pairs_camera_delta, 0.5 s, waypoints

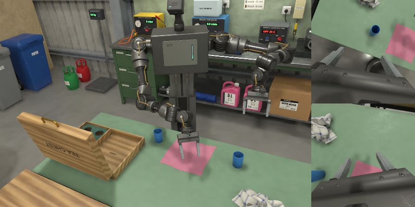R 187 277 1362, 13 98 -14, -99 13 -3, 75. L 557 54 1429, -7 99 14, -94 -11 33, 110. Base. Camera 1102, -9 -85 -52

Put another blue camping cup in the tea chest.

R: position x=-1 y=+0 z=+0 | L: position x=+0 y=+0 z=+1 rotation rx=+0.0 ry=+0.0 rz=-0.1 | base forward=+0 left=+0 turn_left=+15.9
